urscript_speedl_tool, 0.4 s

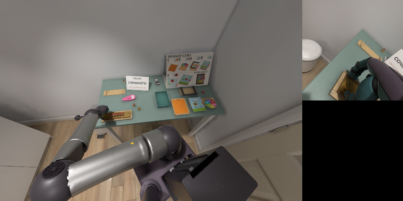R -366 741 364, -1 100 -1, -23 1 97, 35, tips 15 22 124, 24 72 125, 6 72 125, -10 40 65, -22 39 59. Base. Head -32 56. Camera 790, 0 83 56, 100 0 0

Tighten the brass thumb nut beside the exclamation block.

speedl(in_tool([-0.007, -0.002, 0.011, 0.02, -0.02, -0.37]), a=5)
rq_move(162)
set_thumb([0.000, 0.000, 0.000])
set_index([0.000, 0.000, 0.000])
set_middle([0.000, 0.000, 0.000])
set_ring([0.000, 0.000, 0.000])
set_little([0.000, 0.000, 0.000])
set_base([0.000, 0.000, 0.000])
set_head([0.00, 0.00])
